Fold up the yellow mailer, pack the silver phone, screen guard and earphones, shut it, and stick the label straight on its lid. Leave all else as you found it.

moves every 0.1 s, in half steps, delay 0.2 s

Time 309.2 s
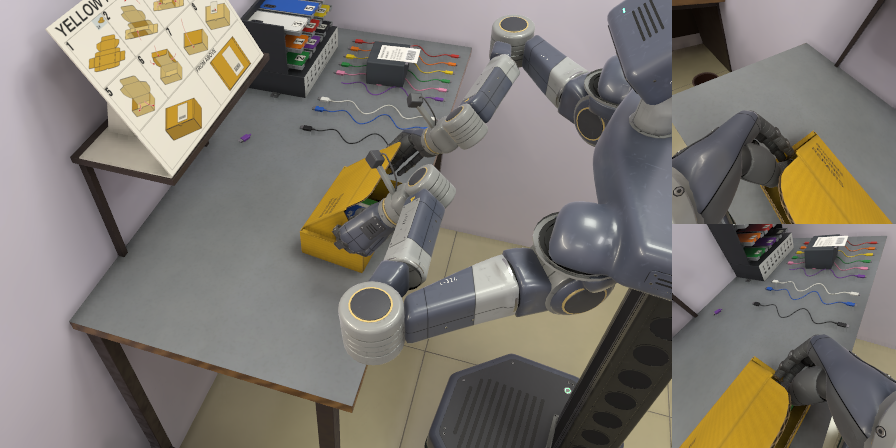C546 R525723511430570486508527596002t516539625i521556625m503556627r488552621l472550609e597675556 L502724464471570565572471563002t515464624i521447625m504447625r488453621l472451610e511681377

Rt500498500i500503500m500503500r500504500l500504500
R499502498t500498500i500504500m500504500r500505500l500505500
Rt500492499i500509499m500509499r500509501l500511500
Rt500483498i500518499m500514498r500515501l501516500
Rt500479499i500522500m500517499r500517501l500524500
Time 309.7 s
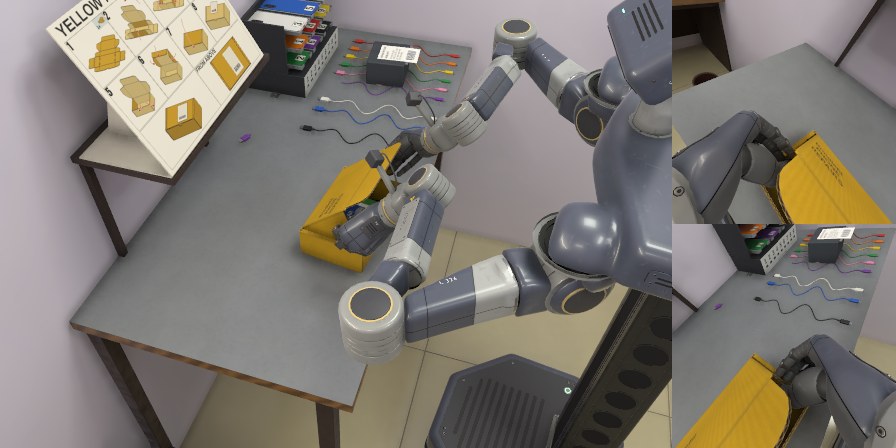C546 R525724511431570482505530595011t516534625i521560626m504560627r488557621l472555609e600677557 L502724464471570565572471563002t515464624i521446626m503448625r488453622l472451610e511681377

Rt499476499i500525500m500519500r500521501l498527500
Rt499478500i500521500m500522500r500524500l499526497
Ri500512500m500517500r500519500l500516497
Rt500492500r500512499l501508497
hold
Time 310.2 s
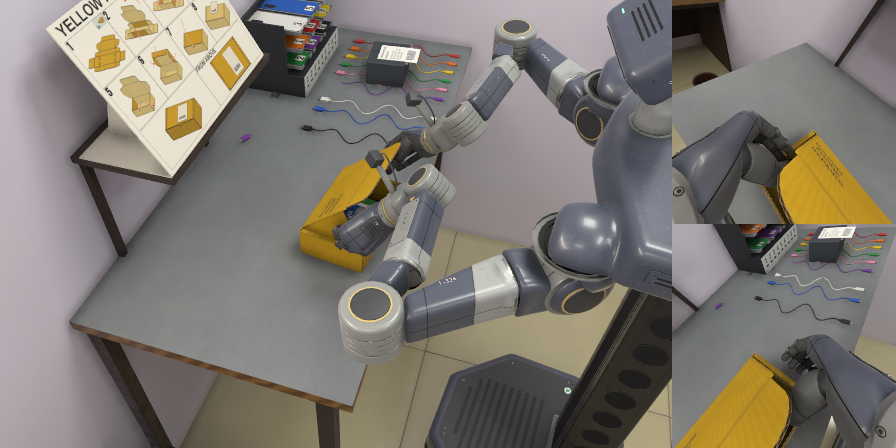C546 R525724511431569481505531595072t515504624i521593625m504588626r488587622l471591608e600677557 L502724464471570565572471563002t515464624i521446625m503448625r488453622l472451610e511681377

hold
Rr500501500e499510498 Lt501485496
Re502520501
R512496495e501530496
R527490485501500498500e501534498
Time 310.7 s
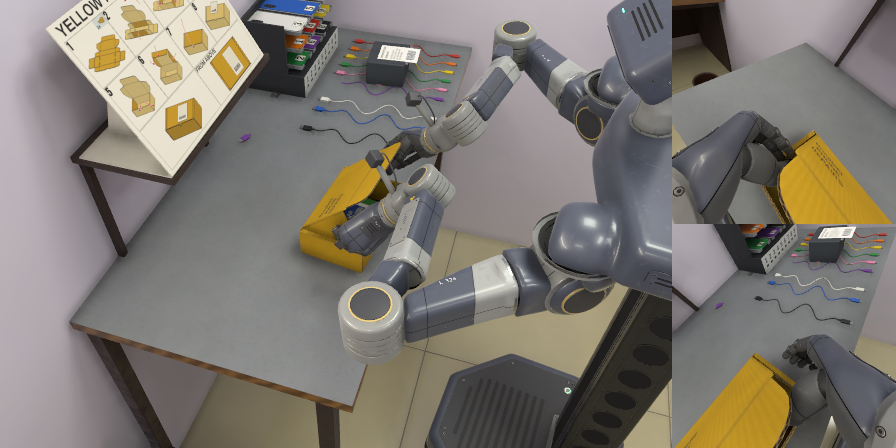C546 R525724511431569481505531595081t515499624i521595625m504594625r488595622l473593608e600678557 L502724464471570565572471563002t515464624i521446626m503448625r488453622l472451610e511681377

R539486480501498496500e499526496
R546482478502496494500e500504500
R553478482506488493500e509482505
R558476488513476491500e527474514
R544468505517468486500e544450519
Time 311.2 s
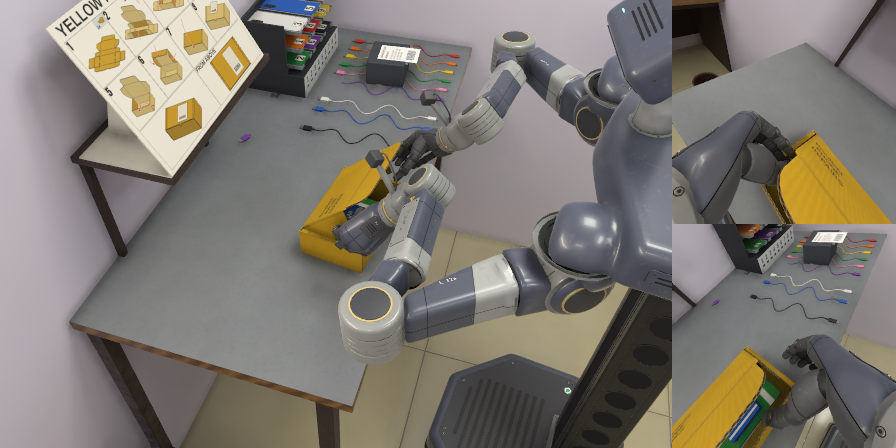C546 R534721507433572480503529596081t515499624i521595625m504595625r488595622l473593608e600684557 L502724464471570565572471563002t515464624i521446626m503448625r488453622l472451610e511681377

R520456525518464480500e561432520
R497448541519462476500e565440519
R481440553518462474500e557452510
R471436556519462472500e538458505
R468438551519460472500e511476499
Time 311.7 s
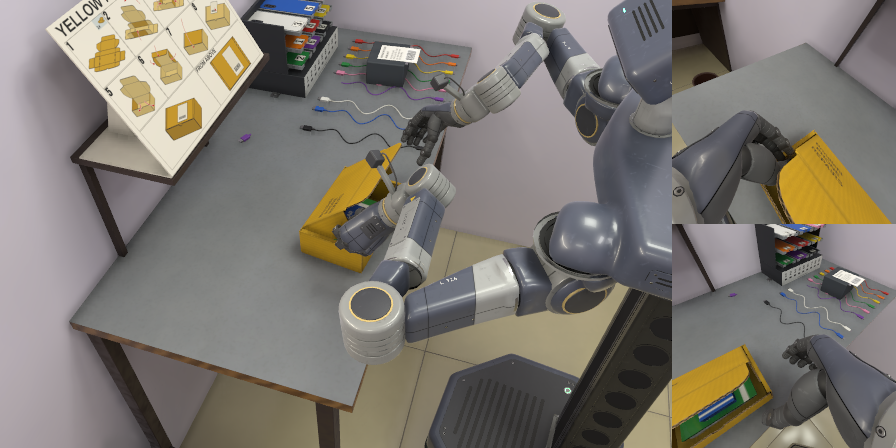C546 R541710512454585475476515596081t515499624i521595625m504595625r488595622l473593608e613670562 L502724464471570565572471563002t515464624i521446626m503448625r488453622l472451610e511681377

R461448533514458473500e479492494
R454464509506458471500e451494488
R446480486501456469500e433488480
R440492464496454470500e420490473
R437500452494454469500e407492461
